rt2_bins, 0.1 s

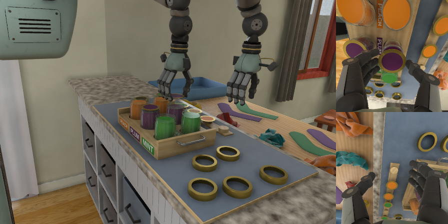R 664 -178 166, 0 0 -100, -98 -18 0, 79, tips 0 -49 145, 23 47 147, 0 48 147, -23 47 147. L 492 -17 154, -2 0 -100, 100 0 -2, 61, tips 0 41 145, 23 -36 147, 0 -38 147, -23 -36 147. Camera -21 -736 399, 52 78 -34, 84 -54 4

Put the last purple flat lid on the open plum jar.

0 128 128 128 128 128 128 94 128 128 128 128 128 128 128 128 128 128 128 128 128 128 126 128 128 128 161 128 128 128 128 128 128 128 128 128 128 128 128
